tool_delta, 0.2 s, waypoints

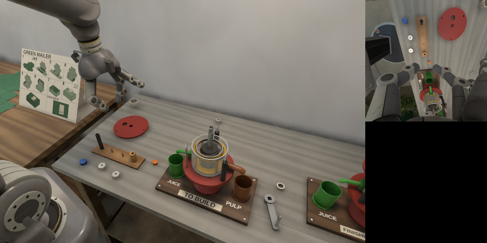R -244 378 598, 5 100 5, 55 -7 84, 32, tips 0 -29 176, 30 124 157, 0 26 178, -30 119 162. Base. Camera 658, -2 61 79, 100 3 0

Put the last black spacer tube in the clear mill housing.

R553494538500502493501t500500500i500500500m500500500r500506494 B500500500
